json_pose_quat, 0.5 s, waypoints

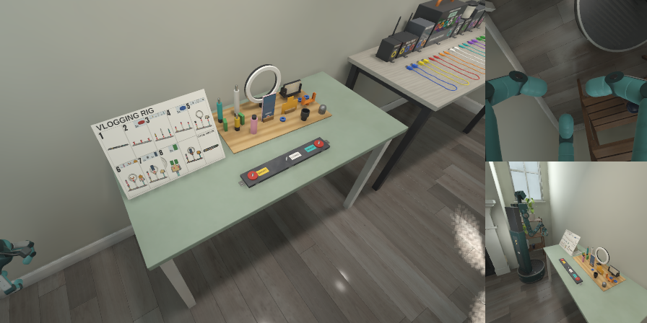R 315 -171 93, 0 0 -100, -9 100 0, 49, tips 0 -32 137, 28 16 137, -28 16 137. Base. Camera -352 -239 846, 29 -59 -76, -89 -45 0
{"arm": {"position": [0.315, -0.171, 0.093], "rotation": [0.001, 0.043, -0.999, 0.000], "gripper": 0.049, "thumb": [0.000, -0.032, 0.137], "index": [0.028, 0.016, 0.137], "middle": [-0.028, 0.016, 0.137]}, "base": [0.000, 0.000, 0.000]}

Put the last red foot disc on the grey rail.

{"arm": {"position": [0.315, -0.170, 0.093], "rotation": [-0.002, 0.040, -0.999, -0.002], "gripper": 0.048, "thumb": [0.000, -0.032, 0.136], "index": [0.028, 0.017, 0.138]}, "base": [0.041, -0.002, -0.127]}
